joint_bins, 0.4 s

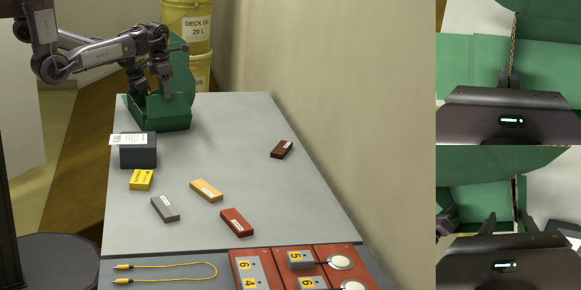R joints 0 -2 -8 101 -8 -92 23, 471 -143 148, 15 5 -99, -13 -99 -7, 55. L joints 6 9 -30 76 -2 -56 27, 509 93 18, 39 -5 -92, -12 -99 0, 2. Torso joints 904. Base. Camera -217 -1753 776, 44 79 -43, 88 -48 3

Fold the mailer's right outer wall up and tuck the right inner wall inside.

131 132 169 131 118 121 97 30 128 128 128 128 128 128 128 0 128 128 128 128
